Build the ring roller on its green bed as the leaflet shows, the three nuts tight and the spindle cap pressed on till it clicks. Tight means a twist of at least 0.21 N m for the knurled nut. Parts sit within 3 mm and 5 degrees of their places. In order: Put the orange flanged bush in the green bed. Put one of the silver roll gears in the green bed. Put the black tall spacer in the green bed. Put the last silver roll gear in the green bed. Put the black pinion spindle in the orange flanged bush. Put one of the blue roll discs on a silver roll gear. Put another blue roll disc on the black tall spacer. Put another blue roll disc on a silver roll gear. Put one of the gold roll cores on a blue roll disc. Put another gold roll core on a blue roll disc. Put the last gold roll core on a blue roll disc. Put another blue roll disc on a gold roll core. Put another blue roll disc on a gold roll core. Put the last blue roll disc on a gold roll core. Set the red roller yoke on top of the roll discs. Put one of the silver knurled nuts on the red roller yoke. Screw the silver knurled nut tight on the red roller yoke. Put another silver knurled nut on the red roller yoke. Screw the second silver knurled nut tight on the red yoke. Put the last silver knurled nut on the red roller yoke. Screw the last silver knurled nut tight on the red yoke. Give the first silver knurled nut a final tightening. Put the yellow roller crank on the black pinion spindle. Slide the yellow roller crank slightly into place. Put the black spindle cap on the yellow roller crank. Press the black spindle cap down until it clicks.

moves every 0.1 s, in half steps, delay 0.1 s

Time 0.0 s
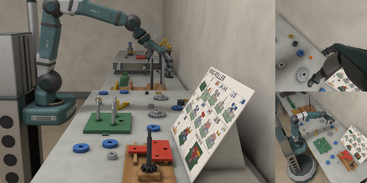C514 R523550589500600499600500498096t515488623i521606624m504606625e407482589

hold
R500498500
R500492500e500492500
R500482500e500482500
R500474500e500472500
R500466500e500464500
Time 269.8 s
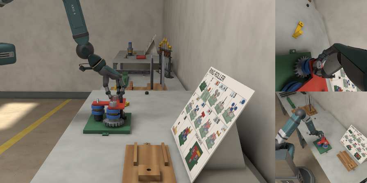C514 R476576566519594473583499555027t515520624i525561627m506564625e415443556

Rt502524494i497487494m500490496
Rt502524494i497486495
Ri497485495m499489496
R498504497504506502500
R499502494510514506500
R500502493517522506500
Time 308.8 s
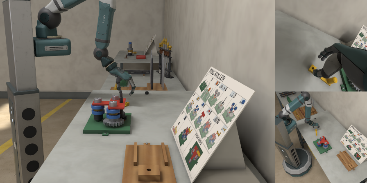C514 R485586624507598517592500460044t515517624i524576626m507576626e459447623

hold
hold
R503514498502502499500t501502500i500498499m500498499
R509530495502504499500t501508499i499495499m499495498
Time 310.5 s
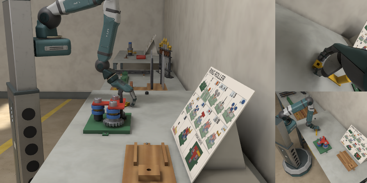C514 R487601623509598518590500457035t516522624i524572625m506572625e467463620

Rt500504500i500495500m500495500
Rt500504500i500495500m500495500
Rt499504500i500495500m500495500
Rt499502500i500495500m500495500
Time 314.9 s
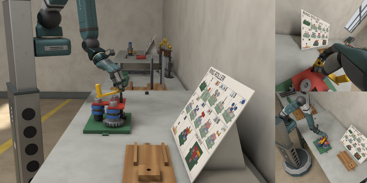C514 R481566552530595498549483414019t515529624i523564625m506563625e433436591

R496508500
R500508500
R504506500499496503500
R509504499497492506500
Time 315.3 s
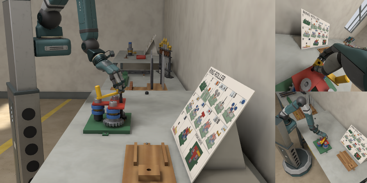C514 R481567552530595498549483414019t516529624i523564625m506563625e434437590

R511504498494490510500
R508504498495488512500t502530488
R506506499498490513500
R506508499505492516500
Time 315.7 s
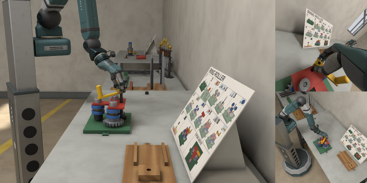C514 R482567552524597497556484419019t516529624i523564625m506563625e434436590

R503508498507494517500
R502508499507496512500
hold
hold
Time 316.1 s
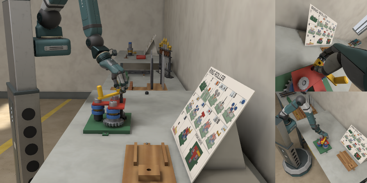C514 R482567552516599502559492420019t515529624i523564625m506563625e433435592

hold
hold
R500484500
R500460500
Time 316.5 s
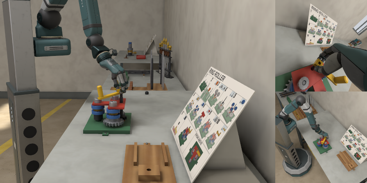C514 R482566552516599502559492420019t515529624i523564625m506563625e433434592

R502442499499494505500
R500444500497490511500
R503470498497484515500
R505500497497482518500
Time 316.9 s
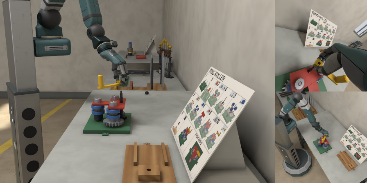C514 R482557552511599502564494423019t515529624i523564625m506563625e428428597

R504518500496482516500
R502518499498486513500
R500512500
R500504500499498503500
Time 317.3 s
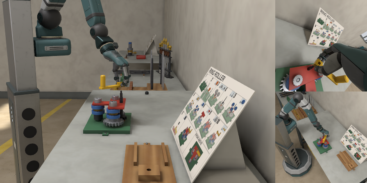C514 R483560552500600501572500431019t515529624i523564625m506563625e429429597

hold
hold
hold
hold
R498500497
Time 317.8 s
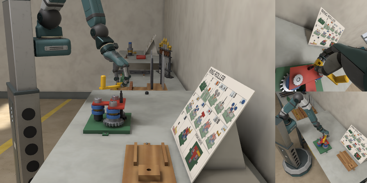C514 R483560552500600501572500431019t515529624i523564625m506563625e430429596

hold
hold
hold
R513498483500502500500
R531498466502504499500
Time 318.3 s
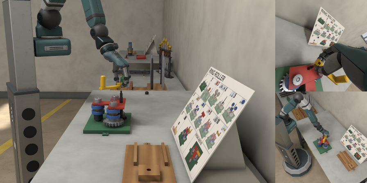C514 R483560551500600501572500431019t515529624i523564625m506563625e429429596

R547498449502504499500
R554500443501506497500
R555498440501506497500
R551498445501506497500
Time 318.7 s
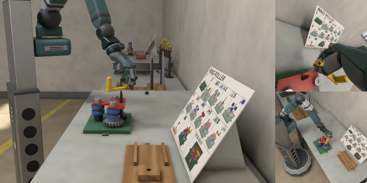C514 R491560543501600502570501429019t515529624i523564625m506563625e433434593

R543498454501504497500
R533500465501504497500
R518498480
hold
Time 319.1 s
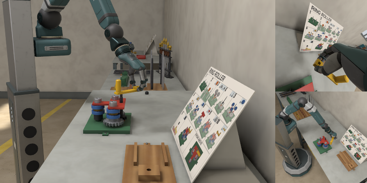C514 R501560533503600503568500426019t515529624i523564625m506563625e436439589

hold
hold
B499500501
R500500500 B496500506
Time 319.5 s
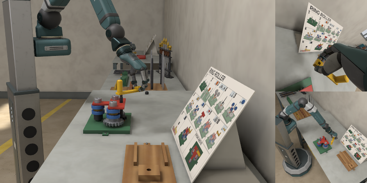C514 R502560532504600503567500426019t515529624i523564625m506563625e436440589

B491500515
B485500524
R497498499 B480499533
B475499540
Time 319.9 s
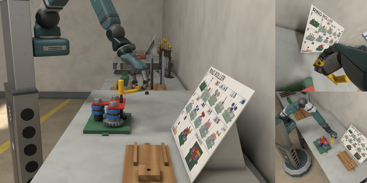C514 R502560535504600503570500429019t515529624i523564625m506563625e435440589

B471499548
R498500501 B466498553
B462498561
B458497566
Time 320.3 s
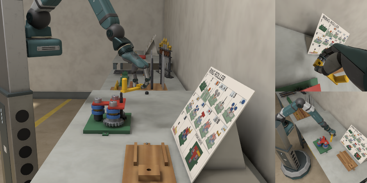C514 R504560546503600504579500438019t515529624i523564625m506563625e430440591

R499498498 B456497570
Ri499484495m499485493 B453497576
B450496578
B448496583
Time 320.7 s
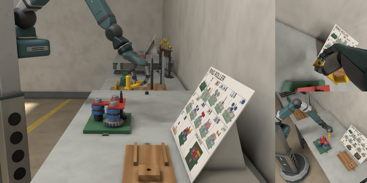C514 R503560564502600505590500455019t515529624i523564625m506563625e421440592

B446496585
B446496585
R500500500498498501500 B445495588
R500500500 B445495588
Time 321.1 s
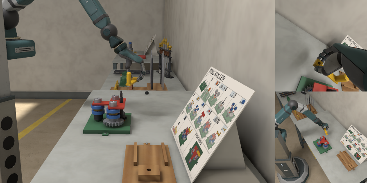C514 R496560585501600505598500481019t515529624i524564625m506563625e408440591

B445495586
B446495584
B448495582
B450496579
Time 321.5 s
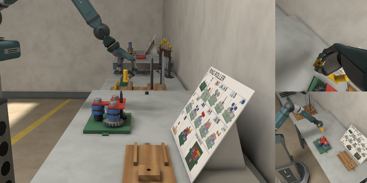C514 R486560601500600505600500504019t515529624i524564625m506563625e401440588

B453496574
B455496570
B458497566
R501498497 B462497559
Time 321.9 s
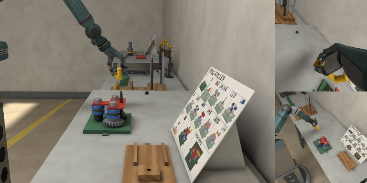C514 R473560615499600504596500527019t515529624i524564625m506563625e393440583

R502500499500502500500 B466497554
R501500502 B469498547
R502500499 B474498538
B480498530
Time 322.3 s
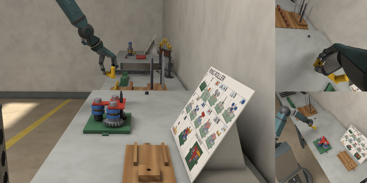C514 R461560623498600504591500541019t515529624i524564625m506563625e388440578

R500500500 B485499524
B490499515
R501498497 B494499509
B493499499
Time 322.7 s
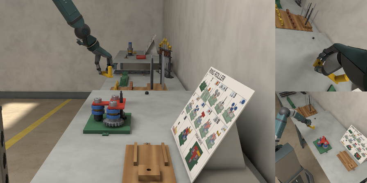C514 R456560625498600504588500548019t515529624i524564625m506563625e386440575

B483499484
B467500464
R504498491 B453502443
R506498490 B445503431
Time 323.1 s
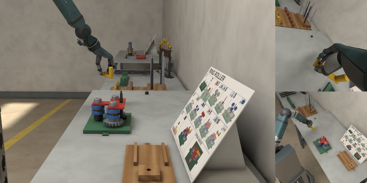C514 R461560615498600504589500545019t515529624i524564625m506563625e389440567

B443504430
Rt505530488 B448503436
B459503448
B474502466
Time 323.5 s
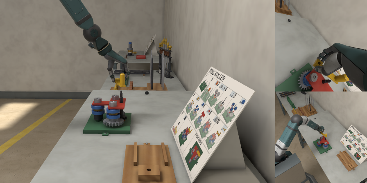C514 R480560569498600505596500529019t515529624i524564625m506563625e401440535

hold
R499500505
hold
hold
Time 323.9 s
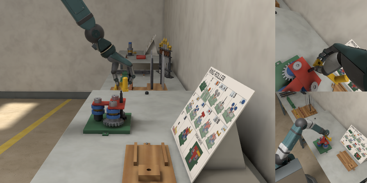C514 R484560554499600505597500523019t515529624i525564625m506563625e403440524

R501498495
hold
hold
hold
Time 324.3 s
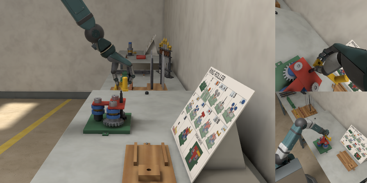C514 R484560554499600505597500523019t515529624i525564625m506563625e403440525

hold
R493488516500498500500i497483494 B500500500
R488478535500494500500
R480474553500490500500
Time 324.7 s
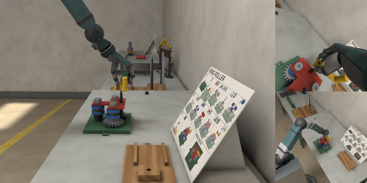C514 R484559556499600505597500524019t515529624i524564625m506563625e403440525

R476480565500488500500
R473486576501486502500
R470488583501486502500
R471490577500486500500
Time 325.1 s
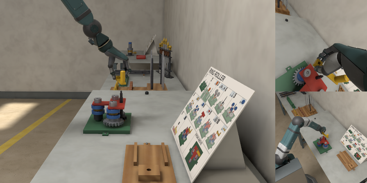C514 R479555568498600505595500532019t515529624i524564625m506563625e399438530

R475492568502488499500
R481496555502492499500
R483496542501494502500
R489498525500496500500
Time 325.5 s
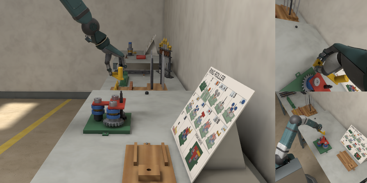C514 R474553582498600506592500540019t515529624i524564625m506563625e397438536

R496498509500498500500
hold
hold
B499500499
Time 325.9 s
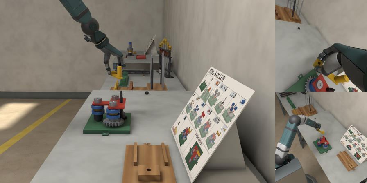C514 R473553585497600506591500541019t515529624i524564625m506563625e396438537

B490500489
B476501472
R502498492 B464501457
R503496489 B462501455
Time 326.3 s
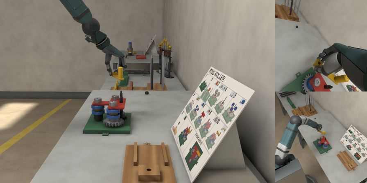C514 R476554578497600505592501538019t515529624i524564625m506563625e398438531

B470501466
B486500483
R500500507
hold
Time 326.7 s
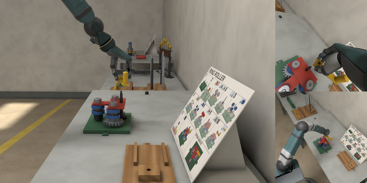C514 R483553550498600506596500529019t515529624i524564625m506563625e401438513

hold
R500498493
hold
hold
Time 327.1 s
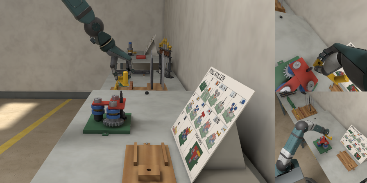C514 R483553552498600506596500529019t515529624i524564625m506563625e401438514

hold
hold
R497504499497494495500
R497512502495490491500
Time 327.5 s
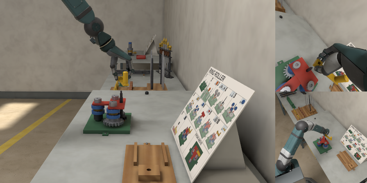C514 R483553552498600506596500529019t515529624i524564625m506563625e401438514

R497518502492484486500
R497522499491482484500
R496526500489480481500
R496526500489480481500
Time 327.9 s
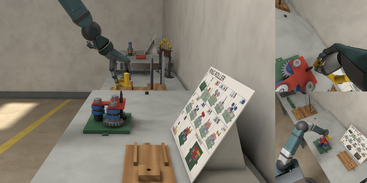C514 R483557552506600502592494539019t516529624i524564625m506563625e402439514

R496522500490482483500
R497518499492486486500t503530488i497482493m500486494
R497516499495490491500
R497516499497494495500
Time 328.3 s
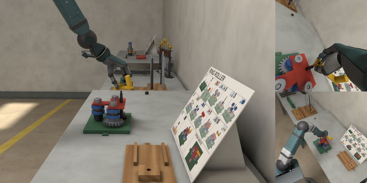C514 R483561552518598496585487551019t516529624i524564625m506563625e403442516

R499516498
R500514500
R497510502
R493508504
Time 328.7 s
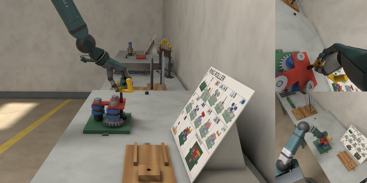C514 R482565552520598495583485553019t515529624i524563625m507563625e405444517

R492506502
R496508500
R501508497501502502500
R504508495504506502500t506530488
